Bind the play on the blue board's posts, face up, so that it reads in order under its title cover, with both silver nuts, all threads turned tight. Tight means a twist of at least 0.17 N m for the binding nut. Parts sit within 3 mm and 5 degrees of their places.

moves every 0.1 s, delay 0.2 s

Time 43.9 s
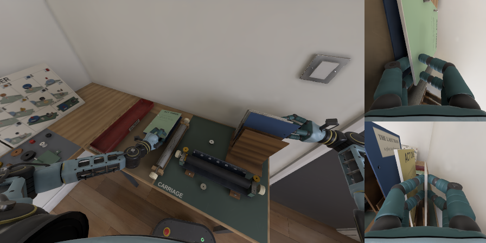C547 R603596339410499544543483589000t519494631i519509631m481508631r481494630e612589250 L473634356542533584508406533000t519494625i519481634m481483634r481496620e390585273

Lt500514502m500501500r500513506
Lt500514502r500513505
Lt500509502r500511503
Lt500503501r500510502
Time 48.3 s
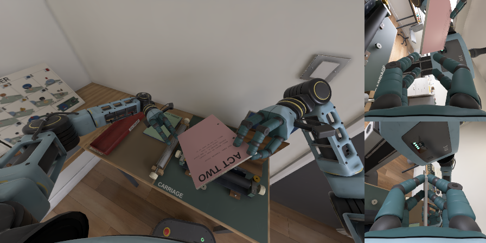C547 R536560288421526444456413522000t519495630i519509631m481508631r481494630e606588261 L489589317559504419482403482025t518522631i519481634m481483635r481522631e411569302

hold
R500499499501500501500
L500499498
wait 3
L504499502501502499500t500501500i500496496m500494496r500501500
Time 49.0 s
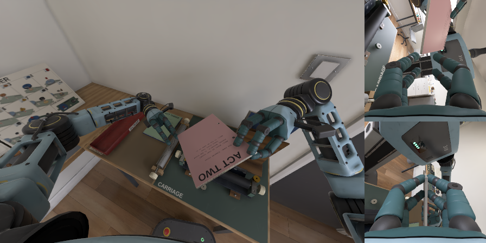C547 R536560288421525444457412521000t519495630i519509631m481508631r481494630e606588260 L490589317559504419482403482025t518522631i519481634m481483635r481522631e410569302

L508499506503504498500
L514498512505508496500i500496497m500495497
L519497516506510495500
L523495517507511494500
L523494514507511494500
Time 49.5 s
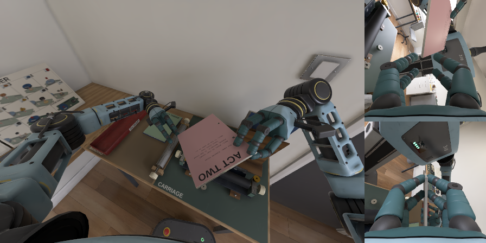C547 R536560288421525444457413521000t519495630i519509631m481508631r481494630e606588261 L492589319556505417479404480029t518523631i519478631m481478631r481523631e416569305

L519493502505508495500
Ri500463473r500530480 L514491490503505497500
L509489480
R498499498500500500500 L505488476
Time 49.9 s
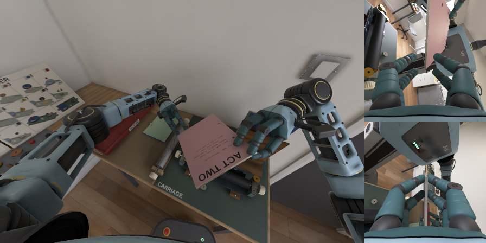C547 R536560288421525444457412521000t519495630i519509631m481508631r481494630e606588260 L499587324545508411470408476030t518523631i519477631m481477631r481523631e432568310

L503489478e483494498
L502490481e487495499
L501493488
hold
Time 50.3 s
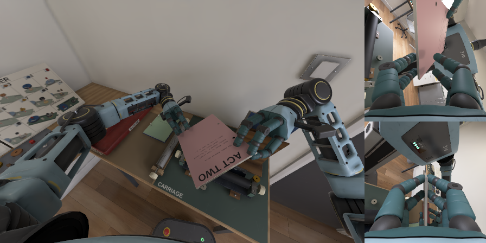C547 R536560288421525444457413522000t519495630i519509631m481508631r481494630e606588260 L502583317543509410468408476030t518523631i519477631m481477631r481523631e428568309

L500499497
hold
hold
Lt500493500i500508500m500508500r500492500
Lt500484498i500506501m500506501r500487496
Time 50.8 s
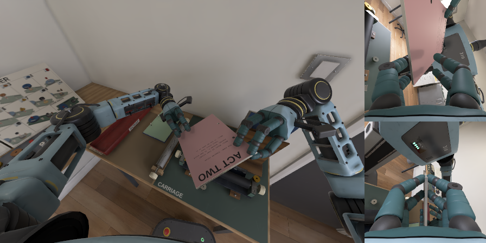C547 R536560288421525444457413522000t519495630i519509631m481508631r481494630e606588260 L502582314543509410468408476030t518523631i519477631m481477631r481523631e425567309

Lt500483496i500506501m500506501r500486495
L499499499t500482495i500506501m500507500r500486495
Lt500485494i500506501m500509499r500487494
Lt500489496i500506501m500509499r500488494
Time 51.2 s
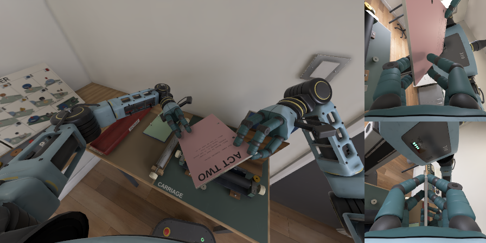C547 R536560288421525444457412521000t519494630i519509631m481508631r481494630e606588261 L502582314543509410469408476010t518508628i519482632m481483632r481511627e425567309

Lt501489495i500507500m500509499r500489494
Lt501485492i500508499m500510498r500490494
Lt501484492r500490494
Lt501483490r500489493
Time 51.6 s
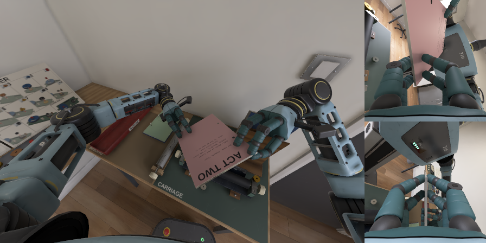C547 R536560288421525444457412521000t519494630i519509631m481508631r481494630e606588260 L502582314543509410468408476000t519500627i519484634m481485633r481500622e425567309

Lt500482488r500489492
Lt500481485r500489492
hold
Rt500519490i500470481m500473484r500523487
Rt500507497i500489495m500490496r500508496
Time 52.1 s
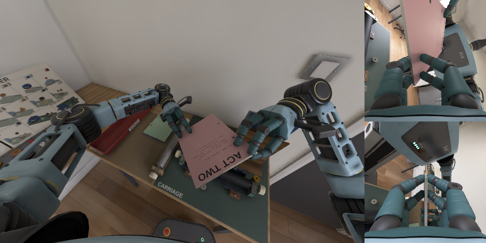C547 R536560288421525444457412521000t519494630i519509631m481508631r481494630e606588260 L502581314543508410467408476000t519496626i519481635m481483634r481495620e425567309

Rt500499500i500501500m500501500r500499500
Rt500497500i500503500m500503500r500497500
Rt500496500i500505500m500505500r500496500
Rt500491500i500509500m500509500r500492500
Rt500491499i500506500m500506500r500491500
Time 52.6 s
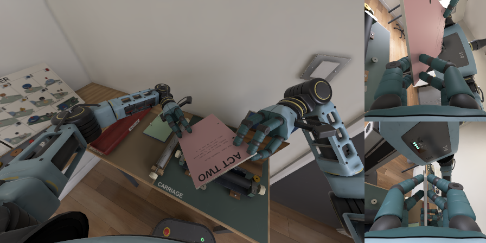C547 R536560288421525444457412521004t519491631i519511631m481510631r481490631e606588260 L502581314543508410467408477000t519495625i519481635m481482634r481494619e425567309

Rt500492499r500492500
Rr500495499
hold
Rt500503499i500494498m500495498r500505498
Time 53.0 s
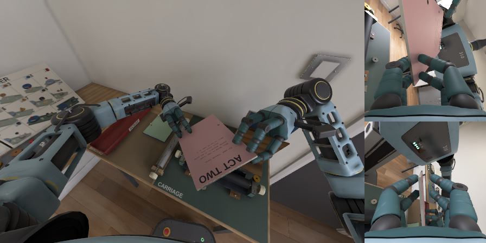C547 R536560288421525444457412521022t519479631i519517631m481517631r481480631e606588260 L502582314543508410468408476000t519494623i519480635m481482634r481494619e425567309

Rt500510497i500486495m500486495r500516496
Rt500517495i500477490m500477490r500525491
Rt500518493i500477488m500477488r500527488
Rt500509497i500489494m500489494r500517493 Lt499502501r500499500
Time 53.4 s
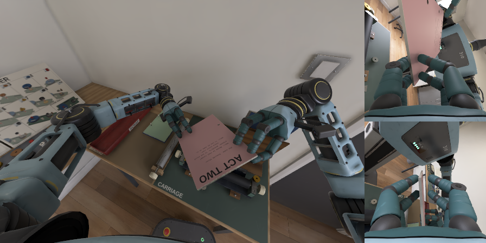C547 R536560288421525444457412521010t519483629i519510629m481510629r481485630e606588260 L502581314543508410468408476000t519493623i519480635m481481634r481493619e425567309

Rt500505499i500494498m500494498r500512496 Lt499504502r500499501
R501499500t500501501i500498500m500498500r500507498 Lt498505503
R507497505t500499501i500501501m500500501r500504499 Lt498502502i500509498r500496500
R515495511t500498501i500502501m500501501r500501500 Lt499498500r500494498
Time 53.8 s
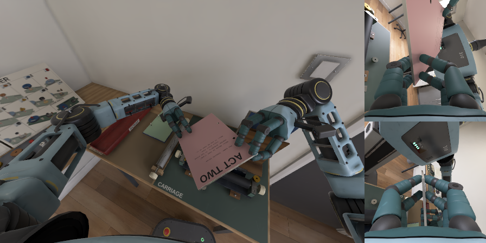C547 R536560288421525444457412521001t518488629i519505627m481506627r481489629e606588260 L502582314544508410468408476000t519497625i519483635m481482634r481495620e425567309

R524492515499502500500t500498500i500503501m500502500r500499500 Lt500494498r500492496
R531491517497505499500t500497501i500504502m500502501r500498501 L499501500501500501500
R543492515495514497500t500500501m500502501r500500501 L496504504500496502500
R555494512493523495500t500498501i500509502m500509502r500495501 L492508508499490504500
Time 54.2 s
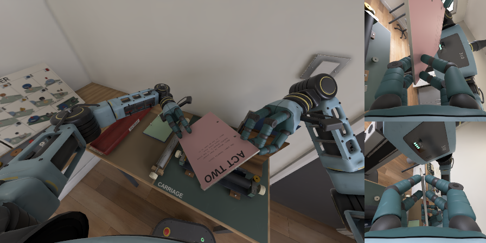C547 R542558292420525445457413523006t518485630i519507629m481508629r481487630e606587262 L502582314544508410468408476000t518498626i519483635m481482635r481494621e425567309

R567497507492532494500r500496501e538480447 L487513513497482506500t502496496r500497496
R573500502492536495500e538475434 L485515516495475508500t502495494
R575505500491537496500 L483515519493469510500t502493492r500496495
R575510499491536499500 L483514520492466511500t501493492r500493493
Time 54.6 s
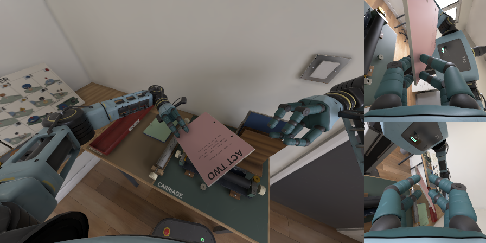C547 R561556297409525468462417542015t518483631i519515631m481515631r481484631e615582252 L500585318555509417477406474000t518497625i519482635m481482635r481495621e420567307

R573516502488533503500 L483514520491464512500t500493494i500510497m500512496r500489491
R570522506486531507500 L484513519491463512500t499494498i500511497r500490493
R564530513480528512500 L485513518491463512500
R556537520476524517500 L486512518491463511500
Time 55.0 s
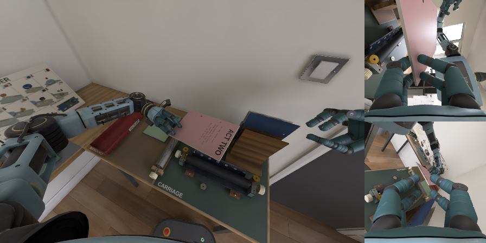C547 R588560300403523506486424563017t518483631i519517631m481517631r481483631e624575229 L495591326583512445500402479000t520493620i519481635m481483634r481495619e404567300

R541544530471519520500 L486513517491463510500
R526548538469515521500 L486513517492462509500
R512549544470511519500 L485514518492462509500t499504503r500496499
R504545544473509516500 L485514518492462507500t498506505r500494498
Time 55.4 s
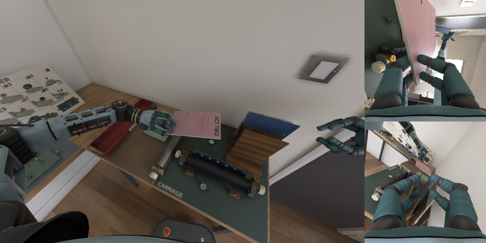C547 R607573308404508528519447582017t518483631i519517631m481517631r481483631e622578225 L491595334597521484520402495000t519492622i519480636m481483634r481495619e390565287

R502536537479506511500 L485515518493461506500t498508506r500492497
R504525526486505506500 L485517518493461504500t498506505i500511497
R503514514492503502500 L484519518494461503500t500501502i500509498m500513496r500490494
L483522518495461501500t501495497i500507498m500514495r500489491
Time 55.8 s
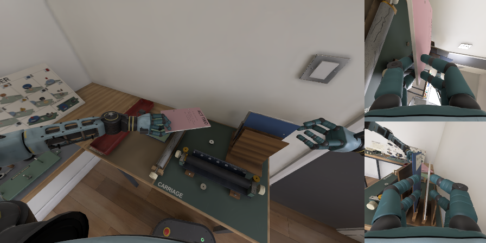C547 R610587322407500536535478591017t518483631i519517631m481517631r481483631e619583237 L486601341592530527527405516001t517500627i519483635m481482635r481496622e383561277

R500501501499501500500 L482527518497461500500
L482532517498462499500
L485535513499466499500t500497498r500496496
L490535508499472499500t500498499i500508498r500494496e515531512
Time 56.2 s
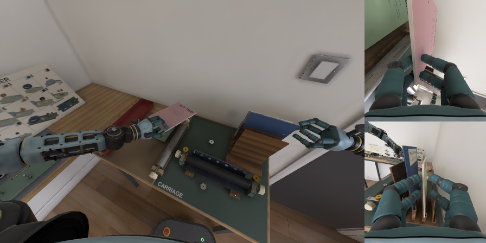C547 R610590325407501537537483591017t518483631i519517631m481517631r481483631e618584241 L479610349569534564516407532000t518499627i519483635m481482634r481495620e382561274

L495532504500482499500r500492494e513527509
L498527501500491500500r500490493
L500516499
Lr500490493
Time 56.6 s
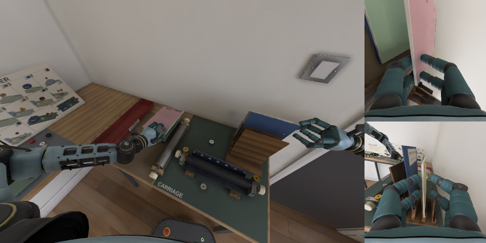C547 R610590325407501538537483591017t518483631i519517631m481517631r481483631e618584241 L475622353547534581504407537000t518498627i519482635m481483634r481495620e385570277

hold
L500500499
hold
hold
hold
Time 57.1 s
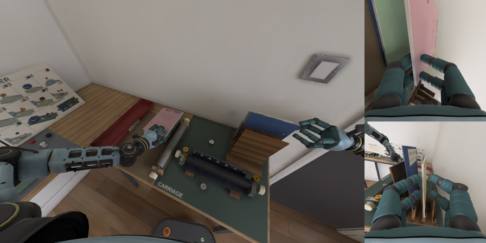C547 R610590325407501538537483591017t518483631i519517631m481517631r481483631e618584241 L475625353546534582504407537000t518498627i519483635m481483634r481495620e387573278

R490500500500502500500 L497501500501500499500
R482500501500504500500 L494503501502501498500
R475500503501505501500e496513481 L491506502503501497500
R474499504501505501500e495514486 L490508502504501497500
R475500506 L492509502503501498500
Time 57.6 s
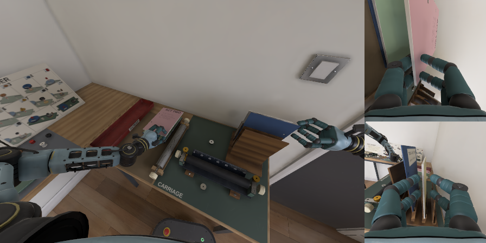C547 R608590325408501539539483591017t518483631i519517631m481517631r481483631e618585239 L474625353547534582503407536000t518498627i519483635m481483634r481495620e387573278

R479500507 L495508501
R487500505
R494499502
hold
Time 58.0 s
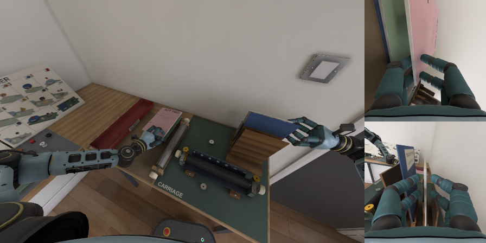C547 R600590328410500543543482589017t518483631i519517631m481517631r481483631e616589235 L472628354549530582501406533000t518498627i519483635m481482634r481495620e387574277

hold
Rt500504500i500496500m500495500r500505500 L499501499
L499502500
Rt500504500i500496500r500505500 L499504502
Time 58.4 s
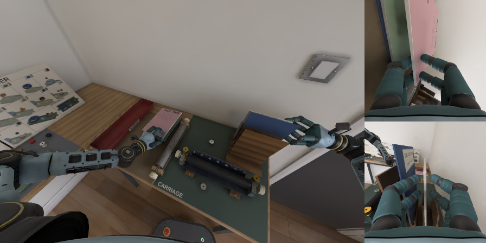C547 R598590329410500543543483589017t518483631i519517631m481517631r481483631e616589235 L472629354549530582501406533000t518498627i519483635m481482634r481495620e387574277

Rt500505500i500496500m500495500r500505500 L499504503
Ri500496500m500495500r500505500 L498503503
Rt500505500i500496500r500505500 L498503502
Rt500505500i500496500m500495500r500505500 L499502501
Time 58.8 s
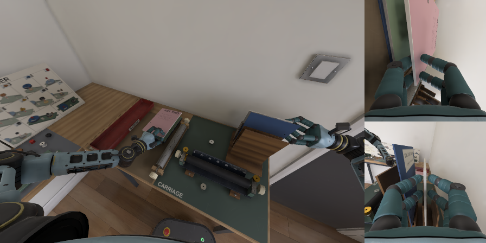C547 R598590329410500543543483589009t518488631i519513631m481512631r481489631e616589235 L471630355549530582501406533000t518498627i519483635m481482634r481495620e387575277

Rt500501500i500495500m500500499r500500499 L500502500
Rt500508496i500487494m500486493r500514493 L500504499
Rt500516491i500474485m500473484r500527484 L500506499
Rt500523485i500466475m500465475r500536474 L499505499
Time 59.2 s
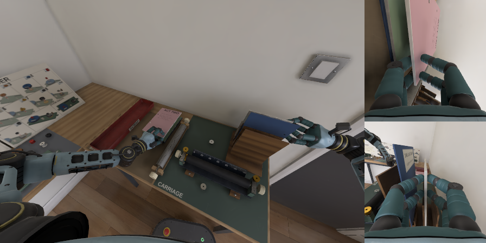C547 R598590329410500543543483589002t518492632i519510632m481510632r481491632e616589235 L471631356549530582501406533000t518498627i519483635m481482634r481495620e387576277

Rt500522486i500467476m500466476r500534475
hold
Rt500521487r500533476
hold
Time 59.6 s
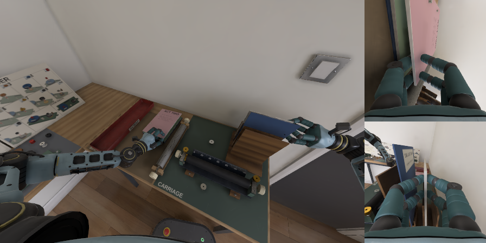C547 R598590329410500543543483589000t518493630i519508631m481508630r481493631e616589235 L471633356549530582501406533000t518499627i519483635m481482634r481494620e388577277

L500499499t500508504i500501500m500499500r500506505
Lt500515503i500501500m500499500r500512507
Li500500499m500501500r500513507
Lt500514501i500499500r500513506
Lt500513501r500513504
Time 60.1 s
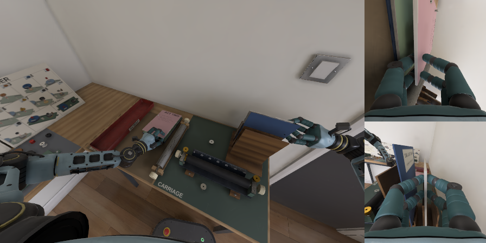C547 R598590329410500543543483589000t518493630i519508631m481508630r481493631e616589235 L471633356549530582501406533006t518505629i519483635m481480635r481498623e388577277

Lt500508501m500501500r500511503
Lr500510502
Li500501500r500508501
hold
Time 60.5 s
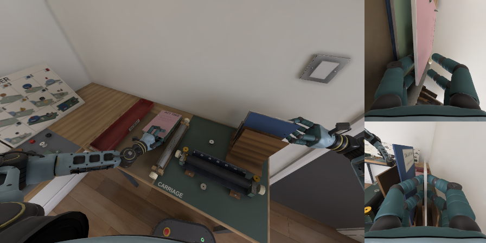C547 R598590329410500543543483589000t518493630i519508631m481508630r481493631e616589235 L471633356549529582501406533023t518521631i519482635m481481635r481513629e388577277

hold
R500491497498501496500 L496499493
R501482495495502491500 L493499486
R501472492493503485500 L490498480
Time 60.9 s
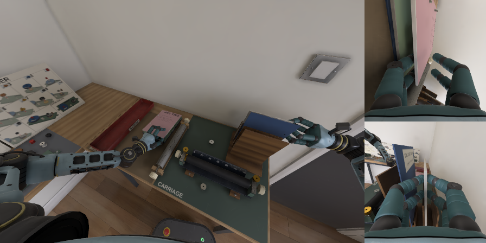C547 R598590329410500543543483589000t518493630i519508631m481508630r481493631e616589235 L471633356549529582501406533023t518522631i519483635m481481635r481521630e388577277

R501464490492503482500 L489495478
R500458490492503483500 L489486479
R499454490493502486500e516460489 L490477481500502501500
R498448489496501492500e512465492 L494471483497508503500
